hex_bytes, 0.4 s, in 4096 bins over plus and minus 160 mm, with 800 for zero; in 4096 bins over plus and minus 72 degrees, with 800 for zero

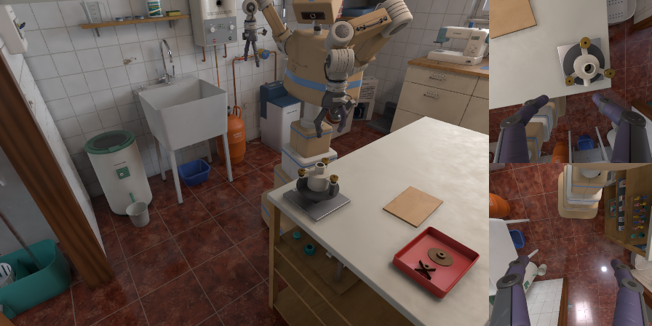R 20 314 1408, 0 100 0, 39 0 -92, 126, tips 0 -74 146, 0 74 147. L 278 436 849, 0 100 -1, -91 -1 -42, 70, tips 0 43 146, 0 -43 147. Base. Camera 702, -3 55 84, 100 5 0

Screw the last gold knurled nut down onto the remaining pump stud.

7FA7FD8038008008000008008008008008008007AA7DF8137FF7FE7AF70D800800800800800800800800800
